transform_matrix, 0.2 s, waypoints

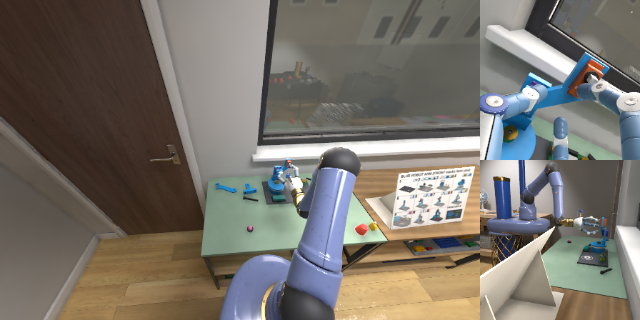R 620 -159 991, 100 3 -8, 3 -100 3, 42, tips 0 -25 147, 26 15 145, -27 17 147. Base. Camera 23 144 1623, 75 -6 -66, -8 -100 0
matrix: 0.079 0.028 0.997 0.620 0.029 -0.999 0.026 -0.159 0.996 0.027 -0.079 0.991; gripper: 0.042; thumb: 0.000 -0.025 0.147; index: 0.026 0.015 0.145; middle: -0.027 0.017 0.147
base: 0.000 0.000 0.000

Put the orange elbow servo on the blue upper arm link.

matrix: 0.081 0.031 0.996 0.619 0.030 -0.999 0.028 -0.158 0.996 0.028 -0.082 0.990; gripper: 0.047; index: 0.033 0.018 0.148; middle: -0.026 0.016 0.147
